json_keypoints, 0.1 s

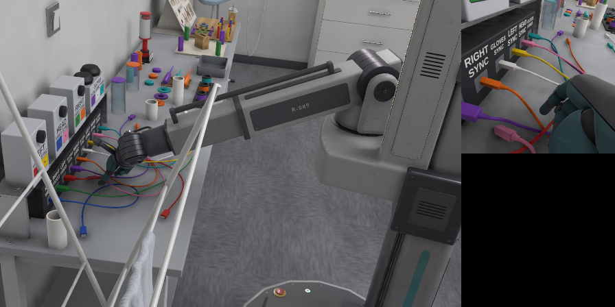R 730 165 26, 49 9 -87, 19 -98 0, 40, tips 14 7 118, 15 88 118, 6 36 87, -9 31 79, -19 32 71. Base. Camera 51 1366 874, 22 -85 -48, -95 -30 10
{"arm": {"points": [671.1, 154.3, 130.2, 724.0, 194.9, 25.9, 735.2, 135.7, 26.0], "thumb": [13.7, 7.0, 118.1], "index": [15.0, 88.1, 118.2], "middle": [5.7, 36.3, 86.6], "ring": [-9.2, 31.1, 78.6], "little": [-18.6, 32.1, 70.6]}, "base": [0.0, 0.0, 0.000]}

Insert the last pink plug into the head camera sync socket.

{"arm": {"points": [672.7, 154.6, 147.1, 726.2, 191.8, 42.9, 736.2, 139.4, 42.9], "thumb": [14.7, 13.0, 109.0], "index": [15.0, 82.1, 110.2], "middle": [5.6, 35.6, 87.2], "ring": [-9.3, 30.9, 78.0], "little": [-18.0, 32.1, 70.9]}}
